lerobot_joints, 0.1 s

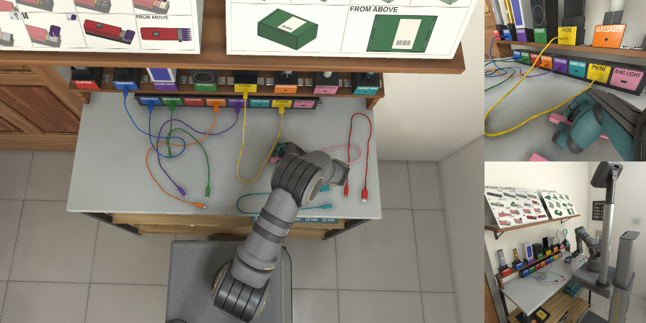R joints 24 61 -18 98 -95 -69 83, 444 -99 5, -13 66 -74, 98 19 -1, 4, tips 15 26 90, 16 49 92, 5 36 62. Torso joints 578. Base. Camera 86 -4 1145, 29 1 -96, 2 -100 0
{"j1.pos": 23.9, "j2.pos": 60.7, "j3.pos": -17.7, "j4.pos": 97.6, "j5.pos": -95.1, "j6.pos": -69.1, "j7.pos": 82.5, "grip.pos": 5, "thumb_x.pos": 14.8, "thumb_y.pos": 26.0, "thumb_z.pos": 90.4, "index_x.pos": 15.5, "index_y.pos": 48.5, "index_z.pos": 91.8, "middle_x.pos": 5.5, "middle_y.pos": 36.4, "middle_z.pos": 62.2, "t1.pos": 578.4, "forward.pos": 0.0, "left.pos": 0.0, "turn_left.pos": 0.0}

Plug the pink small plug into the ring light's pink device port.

{"j1.pos": 25.9, "j2.pos": 56.4, "j3.pos": -17.5, "j4.pos": 101.2, "j5.pos": -94.2, "j6.pos": -72.7, "j7.pos": 86.0, "grip.pos": 0, "thumb_x.pos": 15.8, "thumb_y.pos": 37.7, "thumb_z.pos": 84.8, "index_x.pos": 17.6, "index_y.pos": 37.4, "index_z.pos": 85.3, "middle_x.pos": 5.5, "middle_y.pos": 36.4, "middle_z.pos": 59.7, "t1.pos": 578.5, "forward.pos": 0.0, "left.pos": 0.0, "turn_left.pos": 0.0}
